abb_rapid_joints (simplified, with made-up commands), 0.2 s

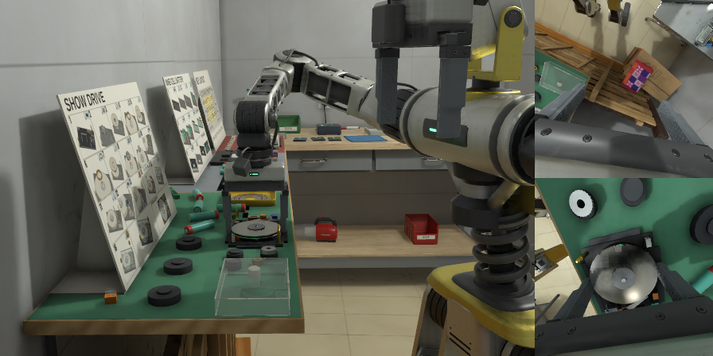R joints 121 54 -124 122 -78 74 -12, 367 -217 1034, 0 0 -100, 96 -29 0, 94. L joints 155 54 -114 110 -46 106 -126, 310 240 1284, 0 0 -100, 0 100 0, 110. Torso joints 477. Base. Camera 608 734 1348, -26 -94 -22, -96 27 -2
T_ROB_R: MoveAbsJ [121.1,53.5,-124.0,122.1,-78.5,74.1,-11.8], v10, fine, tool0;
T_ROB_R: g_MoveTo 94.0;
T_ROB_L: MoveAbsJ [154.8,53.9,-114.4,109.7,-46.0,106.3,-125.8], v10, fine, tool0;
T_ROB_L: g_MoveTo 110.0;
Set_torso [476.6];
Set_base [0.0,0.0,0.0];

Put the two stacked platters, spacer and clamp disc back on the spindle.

T_ROB_R: MoveAbsJ [120.7,53.5,-124.1,122.2,-78.9,73.7,-11.6], v20, fine, tool0;
T_ROB_R: g_MoveTo 79.5;
Set_base [0.0,0.1,0.0];
